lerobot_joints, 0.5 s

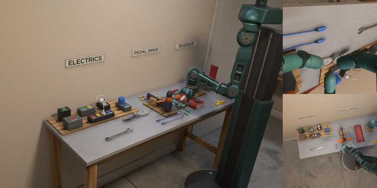R joints 39 -5 117 0 -110 -30, 377 -181 944, 64 -11 -76, 75 -12 65, 25, tips 0 -21 137, 18 10 136, -18 10 137. Torso joints 811. Base. Camera 1340 1286 1773, -40 -82 -41, -91 40 9
{"j1.pos": 39.3, "j2.pos": -5.3, "j3.pos": 116.5, "j4.pos": 0.2, "j5.pos": -110.4, "j6.pos": -29.7, "grip.pos": 17, "thumb_x.pos": 0.0, "thumb_y.pos": -20.9, "thumb_z.pos": 136.8, "index_x.pos": 17.7, "index_y.pos": 10.2, "index_z.pos": 136.3, "middle_x.pos": -17.6, "middle_y.pos": 10.2, "middle_z.pos": 136.7, "t1.pos": 811.2, "forward.pos": 0.0, "left.pos": 0.0, "turn_left.pos": 0.0}

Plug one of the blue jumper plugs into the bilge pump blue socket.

{"j1.pos": 48.4, "j2.pos": 9.0, "j3.pos": 82.2, "j4.pos": 20.9, "j5.pos": -111.6, "j6.pos": -16.6, "grip.pos": 17, "thumb_x.pos": 0.0, "thumb_y.pos": -20.6, "thumb_z.pos": 136.8, "index_x.pos": 18.3, "index_y.pos": 10.6, "index_z.pos": 136.6, "middle_x.pos": -18.1, "middle_y.pos": 10.5, "middle_z.pos": 136.0, "t1.pos": 811.3, "forward.pos": 0.1, "left.pos": 0.0, "turn_left.pos": 0.0}
